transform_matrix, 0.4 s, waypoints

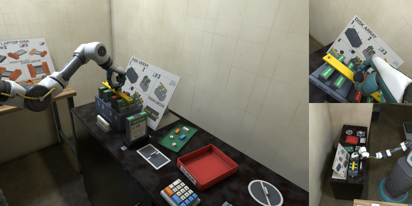R 646 -405 197, -1 0 -100, 90 -44 0, 27, tips 16 27 124, 24 70 125, 6 69 125, -10 40 63, -21 40 57. Base. Camera -205 -880 638, 84 26 -48, 32 -94 6
matrix: 0.439 0.899 -0.008 0.646 0.899 -0.439 -0.005 -0.405 -0.008 -0.005 -1.000 0.197; gripper: 0.027; thumb: 0.016 0.027 0.124; index: 0.024 0.070 0.125; middle: 0.006 0.069 0.125; ring: -0.010 0.040 0.063; little: -0.021 0.040 0.057
base: 0.000 0.000 0.000

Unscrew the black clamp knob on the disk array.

matrix: -0.350 0.937 0.000 0.646 0.937 0.350 0.002 -0.405 0.002 0.001 -1.000 0.198; gripper: 0.013; thumb: 0.016 0.038 0.121; index: 0.023 0.063 0.123; middle: 0.006 0.063 0.123; ring: -0.010 0.040 0.060; little: -0.021 0.040 0.054
